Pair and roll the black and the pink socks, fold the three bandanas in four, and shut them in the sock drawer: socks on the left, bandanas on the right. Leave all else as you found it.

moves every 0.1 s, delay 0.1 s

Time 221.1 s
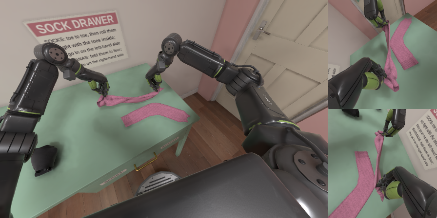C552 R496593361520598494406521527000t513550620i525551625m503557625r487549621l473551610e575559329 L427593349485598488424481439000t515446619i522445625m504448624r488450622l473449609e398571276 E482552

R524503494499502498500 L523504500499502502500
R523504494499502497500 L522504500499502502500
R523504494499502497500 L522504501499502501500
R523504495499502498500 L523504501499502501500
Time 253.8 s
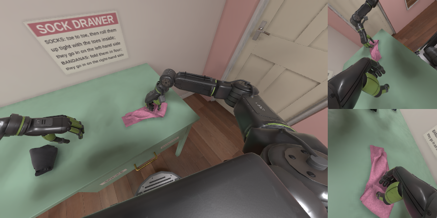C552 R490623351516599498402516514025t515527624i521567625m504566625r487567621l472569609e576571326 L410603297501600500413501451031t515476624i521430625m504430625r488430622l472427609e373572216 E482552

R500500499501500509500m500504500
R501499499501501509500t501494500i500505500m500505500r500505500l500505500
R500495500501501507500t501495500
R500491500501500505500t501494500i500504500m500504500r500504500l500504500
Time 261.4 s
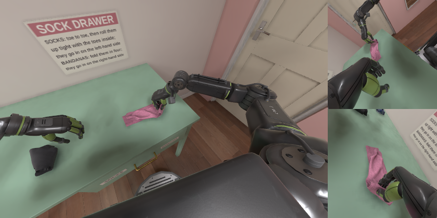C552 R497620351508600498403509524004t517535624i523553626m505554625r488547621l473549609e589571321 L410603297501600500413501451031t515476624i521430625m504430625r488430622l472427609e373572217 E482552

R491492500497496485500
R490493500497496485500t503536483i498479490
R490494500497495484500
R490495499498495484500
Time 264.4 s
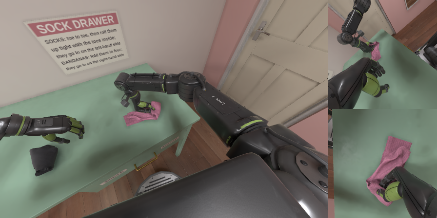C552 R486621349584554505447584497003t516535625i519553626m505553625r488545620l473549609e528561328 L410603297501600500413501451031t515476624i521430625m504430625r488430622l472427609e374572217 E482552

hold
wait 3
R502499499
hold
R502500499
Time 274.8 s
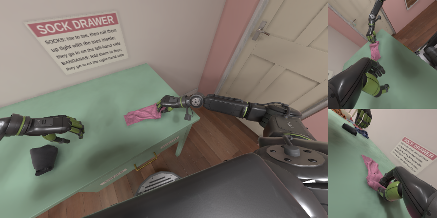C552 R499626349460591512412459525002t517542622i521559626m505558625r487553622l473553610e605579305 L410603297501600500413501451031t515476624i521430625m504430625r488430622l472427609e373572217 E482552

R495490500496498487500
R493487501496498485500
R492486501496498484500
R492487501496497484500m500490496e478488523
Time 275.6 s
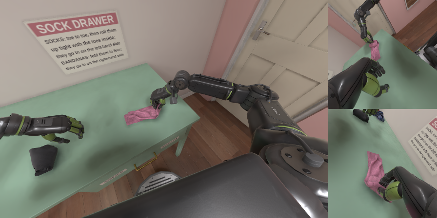C552 R495617350502600500402502520002t517541623i521558626m504557625r487552622l473553610e590571320 L410603297501600500413501451031t515476624i521430625m504430625r488430622l472427609e373572217 E482552

R489492499497495484500m500490495r500499500
R489492499498495484500
R489493499498494485500
R489496498498494485500t503528486
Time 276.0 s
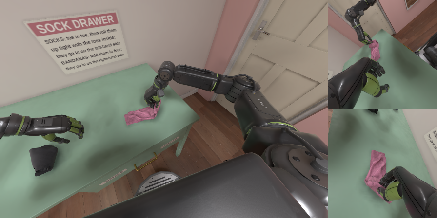C552 R491614350525597498404526512001t517541623i521558626m503557625r487551622l473553610e575566328 L410603297501600500413501451031t515476624i521430625m504430625r488430622l472427609e373572217 E482552

R489498497499494485500
R489499497500494485500
R489501497501494484500m501490496l500499500
R489502497501494484500t502529485r500499500
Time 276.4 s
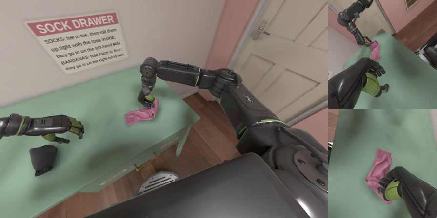C552 R486613349547588499412547502001t517541623i521558626m503556625r487551622l473553610e559562331 L410603297501600500413501451031t515476624i521430625m504430625r488430622l472427609e373572216 E482552

R490503496500494485500
R490505496500495485500i498479491
R489509495501495485500
R488512495502495485500
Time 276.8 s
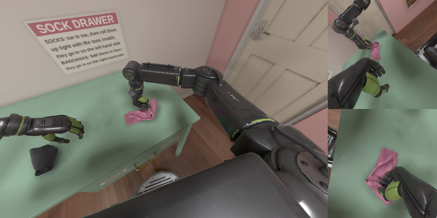C552 R482615348567574503426567496000t516542623i517558626m503556625r487550622l473552610e542560331 L410603297501600500413501451031t515476624i521430625m504430625r488430622l472427609e374572217 E482552

R489514495502495485500
R491513495502495487500
R494509496501497490500
R497504498501498494500
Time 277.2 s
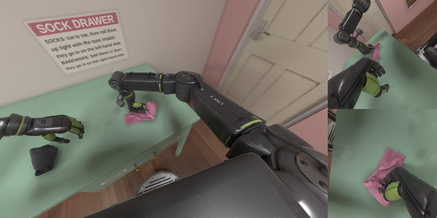C552 R478620346581558510442581493000t515542623i516558626m503555625r487550622l473552610e525561327 L410603297501600500413501451031t515476624i521430625m504430625r488430622l472427609e374572217 E482552

R500501499
hold
hold
hold
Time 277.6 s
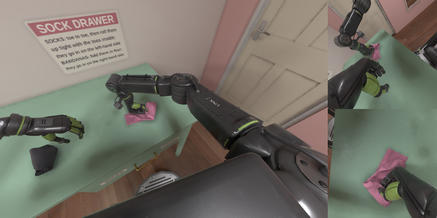C552 R477621346583555511445583492000t515542623i516558626m503555625r487550622l473552610e521561325 L410603297501600500413501451031t515476624i521430625m504430625r488430622l472427609e374572217 E482552

hold
R501499499499500503500
R501499499499500507500t504528486i504480492
R501499499499500511500t503521491i504483494m501493497r500501500l500502500
R500498499498500515500t500506498i502492497m501499499r500506500l500505500e524500509
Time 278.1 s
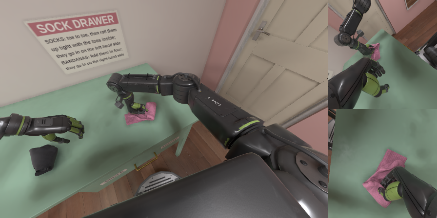C552 R477621346580559511441580492000t516542623i518558626m503555625r487550622l473552610e524562326 L410603297501600500413501451031t515476624i521430625m504430625r488430622l472427609e374572217 E482552

R500498499497501517500t497495501i499499499m500502500r501507500l500507500
R501498499497501517500t497493501i500502499m500504500r501508500
R501498499498500516500t497493501m500504500r500506500l500506500
R500498500498500517500t498493501i500504500m500504500r500505500l500506500
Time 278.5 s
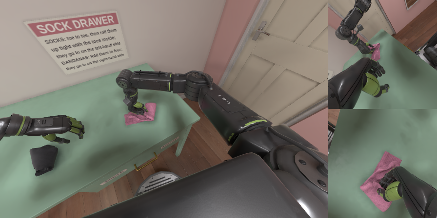C552 R476622346563577508424564490006t516537624i521558625m504558625r488557622l473558609e536563330 L410603297501600500413501451031t515476624i521430625m504430625r488430622l472427609e374572217 E482552

R500498499497500517500t499495500
R501498500497500516500t500496500i500504500m500504500r500504500l500505500
R501499500498500515500t501499500
R500499499498500514500t501497500i500505500m500505500r500505500l500505500e521507499
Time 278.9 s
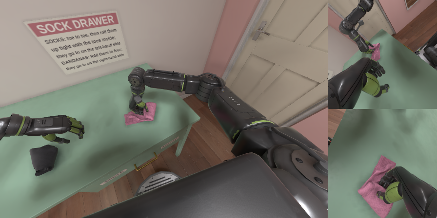C552 R475622346542590506411543487017t514530625i521562625m504562625r488562622l473564610e548567331 L410603297501600500413501451031t515476624i521430625m504430625r488430622l472427609e374572217 E482552

R500499499498500513500
R500499499498500512500t500495500i500505501m500505500r500505500l500505500
R500499499498500512500t500495500i500504500r500504500
R500498499498501512500t500493500i500505500m500505500r500505500l500505500
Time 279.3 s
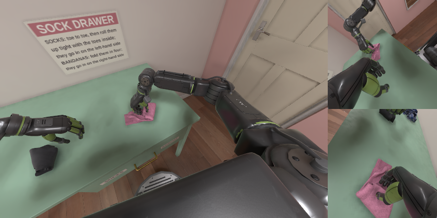C552 R473622346524597503404524486026t515527625i521567625m504567625r488567622l473569610e557570330 L410603297501600500413501451031t515476624i521430625m504430625r488430622l472427609e373572217 E482552

R500496499499501510500r500504500
R500493499499500507500t501494499i500504500m500504500r500504500l500504500
R500487500499500504500t501495499
R500483499i500504500m500503500r500504500l500504500
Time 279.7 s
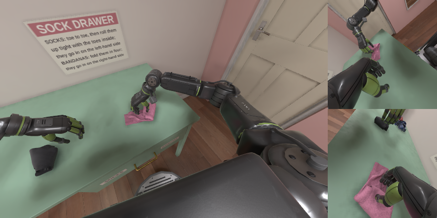C552 R472620345509600501401509487038t515520624i521572625m504572625r488573622l473574610e562574328 L410603297501600500413501451031t515476624i521430625m504430625r488430622l472427609e373572216 E482552

R501481499t500499500
R502482500m500503500l500503500
R502486500i500501500
R501490499m500501500
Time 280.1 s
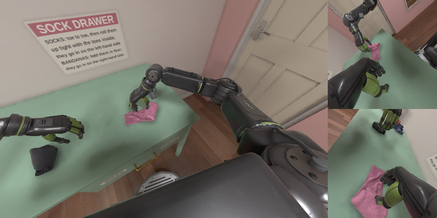C552 R472613345508600501401508487044t515516624i521576625m504575626r488576622l473578610e563571329 L410603297501600500413501451031t515476624i521430625m504430625r488430622l472427609e374572216 E482552

hold
hold
hold
hold
R505499500500502502500m500499500l500499500
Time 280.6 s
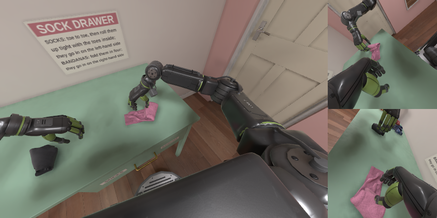C552 R472611345508600501401508487045t515517624i521576625m504576626r488576622l473579610e563570329 L410603297501600500413501451031t515476624i521430625m504430625r488430622l472427609e373572216 E482552

R510499501500504504500t500506500i500497500m500498500r500497500l500497500
R516499502500507506500t500504501m500497500
R521498503500510508500t500508499i500495499m500497499r500495500l500495500
R523499503500512509500t499503500i500497500m500496500l500497500e535504489
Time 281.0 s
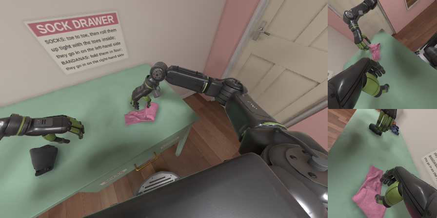C552 R475611346503600501400503493039t516520624i521574625m504575626r488574622l473577610e569571328 L410603297501600500413501451031t515476624i521430625m504430625r488430622l472427609e374572216 E482552

R523499503500512509500t500508498i500496499m500497499r500496500l500496500e536503487
R521501502500511509500t500501500i500497500m500496500
R519503501500509510500t501508498i500496499m500498499
R516506500501505512500t500498501i500499501m500498501
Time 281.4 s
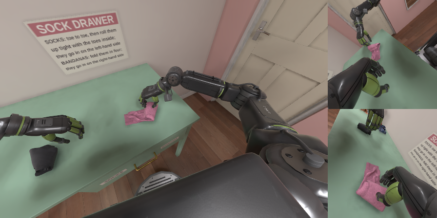C552 R484611347489599502401489511029t515527623i521570625m504571625r488570622l472572610e584573322 L410603297501600500413501451031t515476624i521430625m504430625r488430622l472427609e373572217 E482552

R513510499502502513500t500507499i500497500m500498500
R510513499502501512500t499495502i500502501m500501501
R507516499501500510500t500497501i500501500m501500500
R504520499m500501500
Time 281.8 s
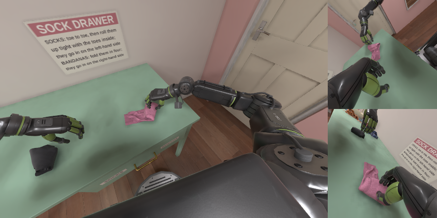C552 R489614348474596505405473515024t515529623i521567625m504568625r488569622l472572610e595578314 L410603297501600500413501451031t515476624i521430625m504430625r488430622l472427609e373572217 E482552

R502521500500500502500t500498500
R500517499
R500512499
hold
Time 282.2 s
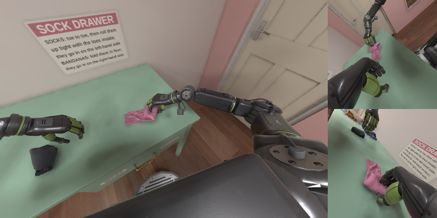C552 R490624348467594505407466515030t515525624i521569625m504569625r488569622l472572610e596582311 L410603297501600500413501451031t515476624i521430625m504430625r488430622l472427609e373572217 E482552

Rm500499500
hold
R501501499
hold
Rt500501500i500499500r500499500l500499500
Rt500504499r500495500l500494500
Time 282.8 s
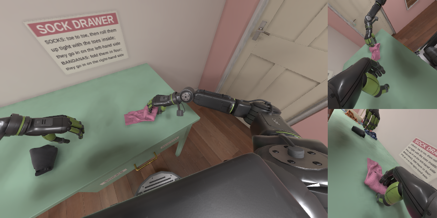C552 R489625348466594505407466515030t515525624i521569625m504569625r488569622l472572610e595582311 L410603297501600500413501451031t515476624i521430625m504430625r488430622l472427609e373572217 E482552

Rt501510498i500495499m500498499
R500501499500500501500t502520495i500490498m500495499r500496500
Rt503527490i499485496m500492498
R500501499500500501500t502525490i499485496m500491498r500498500l500498500
